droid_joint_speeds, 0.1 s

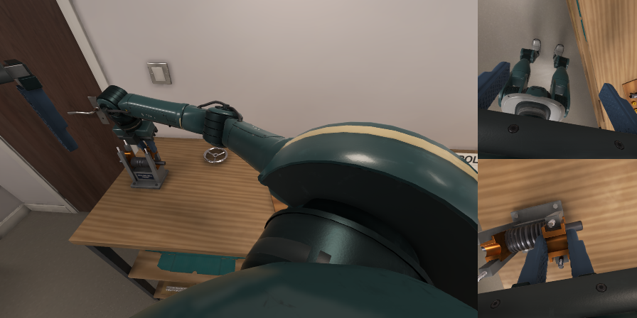R joints 75 26 -64 53 -128 94 80, 638 -297 170, 14 -22 -96, -86 -52 0, 24. L joints 129 9 -90 88 -52 97 -99, 349 -31 445, 0 0 -100, 0 -100 0, 110. Torso joints 495. Base. Head -54 41. Camera 76 -67 571, 44 -61 -66, -81 -58 0

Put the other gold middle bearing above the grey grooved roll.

[-0.04, -0.01, -0.01, 0.00, -0.01, -0.04, 0.02, 0.92, 0.00, 0.00, 0.00, 0.00, 0.00, 0.00, 0.00, 0.00, 0.000, 0.000, 0.000, 0.00, 0.00, 0.00]
